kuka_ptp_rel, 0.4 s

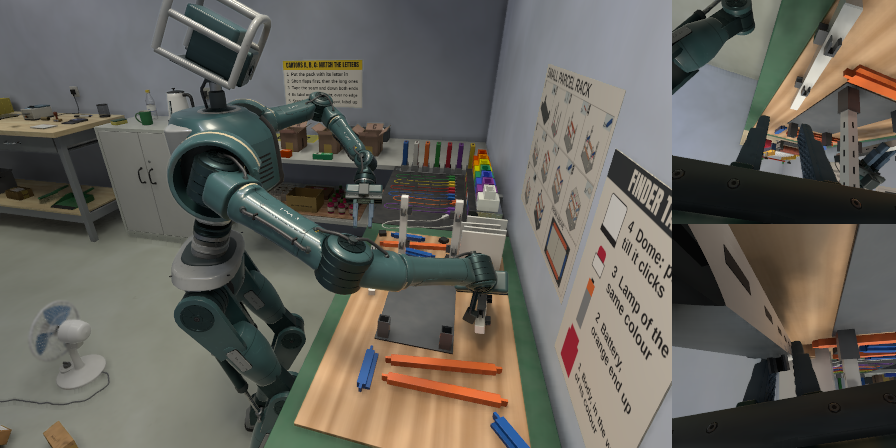R joints 67 38 -83 56 -59 41 -74, 652 -206 69, 42 60 -68, -89 44 -16, 18. L joints 99 45 -123 110 -45 35 -71, 385 59 136, -14 -69 -71, 98 -19 -1, 33. Torso joints 421. Base. Camera 242 -948 645, 6 89 -45, 100 -8 -3

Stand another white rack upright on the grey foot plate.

R: PTP_REL {A1 5.28, A2 2.60, A3 -5.18, A4 5.55, A5 -8.82, A6 3.75, A7 -2.58}
R: GRIP(0.0)
L: PTP_REL {A1 -8.04, A2 -8.35, A3 2.13, A4 -10.22, A5 1.28, A6 -1.99, A7 -3.49}
